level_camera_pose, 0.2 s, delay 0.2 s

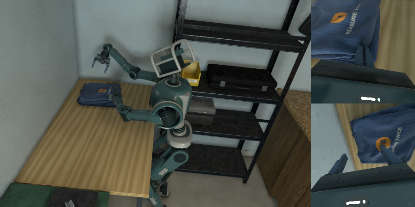R -384 977 1921, -36 93 -2, 93 37 6, 97. L -233 1162 1761, -20 60 77, 97 25 7, 6. Base. Camera 2025, 5 55 83, 100 -9 0
R404744730464593498593537506097 L442791690480560577597525507006 B500500500

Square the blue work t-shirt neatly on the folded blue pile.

L443791689480560577597524506004
